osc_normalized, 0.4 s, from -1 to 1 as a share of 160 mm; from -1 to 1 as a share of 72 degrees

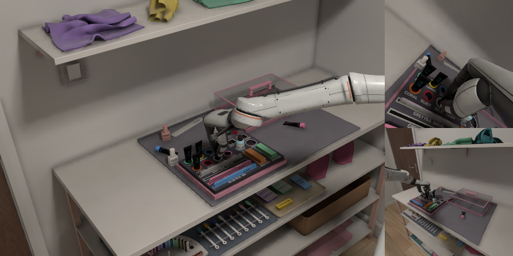R 739 101 87, 12 -17 -98, 86 -47 19, 1, tips 22 47 177, 23 75 179, 9 64 90, -14 61 80, -31 59 73. Base. Camera 153 1184 931, 45 -72 -52, -86 -51 -5

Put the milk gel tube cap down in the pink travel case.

[0.000, 0.000, 0.000, 0.000, 0.000, 0.000, 0.87, -0.001, -0.014, -0.007, -0.008, 0.047, -0.011, 0.000, -0.008, 0.028, 0.001, -0.028, 0.042, -0.005, -0.016, 0.030, 0.000, 0.000, 0.000]
